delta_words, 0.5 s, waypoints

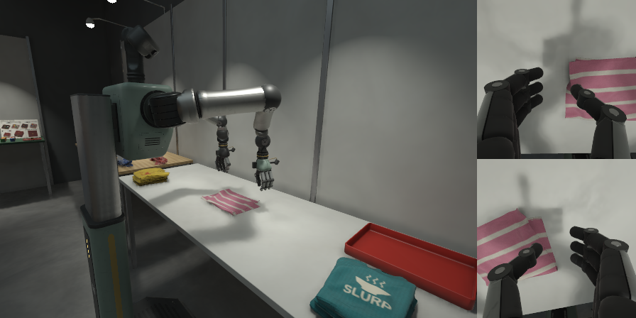R 129 391 1132, 3 100 3, 45 1 -89, 40, tips 0 -30 145, 23 28 147, 0 28 146, -23 28 146. L -89 392 1449, 4 100 3, 61 0 -80, 40, tips 0 30 145, 23 -28 146, 0 -28 147, -23 -28 147. Base. Camera 533, 0 22 98, 100 -1 0

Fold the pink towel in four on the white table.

R left 3 down 8 away 20 cw 12 tipleft 1 close 12t500509499i500493500m500494500r500493500 L right 4 down 9 near 6 ccw 1 close 16t500492500i500508500m500508500r500508500 B500500500
